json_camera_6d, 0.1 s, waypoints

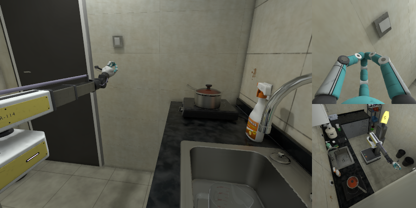R -339 -316 1242, 21 -70 68, 80 -28 -53, 0, tips 0 -7 147, 6 5 147, -7 4 146. Camera 1192, 0 -95 -31
{"arm": {"position": [-0.339, -0.316, 1.242], "rotation": [-0.565, -0.655, -0.502, 0.799, -0.283, -0.530], "gripper": 0.000, "thumb": [0.000, -0.007, 0.147], "index": [0.006, 0.005, 0.147], "middle": [-0.007, 0.004, 0.146]}}

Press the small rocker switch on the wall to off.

{"arm": {"position": [-0.338, -0.364, 1.228], "rotation": [-0.561, -0.668, -0.489, 0.801, -0.291, -0.523], "gripper": 0.000, "thumb": [0.000, -0.003, 0.145], "index": [0.001, 0.002, 0.145], "middle": [-0.003, 0.002, 0.144]}}
